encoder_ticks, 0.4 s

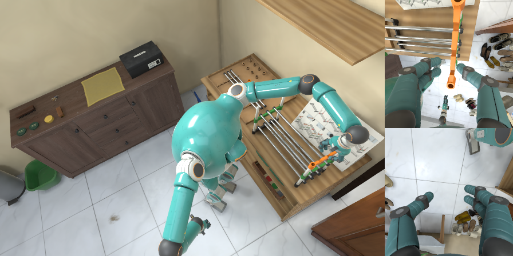R joints 51 85 -118 124 13 -34 26, 124 -393 636, -1 2 -100, 34 94 2, 59, tips 0 -39 145, 12 37 146, -12 37 146. L joints 117 50 -87 71 -68 101 14, 531 174 1079, -13 10 -99, 85 -50 -16, 29, tips 0 24 146, 12 -22 146, -12 -23 146. Torso joints 464. Base. Camera 364 -484 2115, -39 39 -84, 83 53 -14
2625,3020,707,3459,2201,1657,2341,59,0,-39,145,12,37,146,-12,37,146,3374,2623,1054,2861,1270,3198,2212,29,0,24,146,12,-22,146,-12,-23,146,464,0,0,2048

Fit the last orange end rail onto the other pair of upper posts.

2625,3020,707,3459,2201,1658,2341,60,0,-39,145,12,38,146,-12,38,146,3361,2726,1052,2899,1264,3199,2244,29,0,24,146,12,-23,147,-12,-23,146,464,0,0,2048
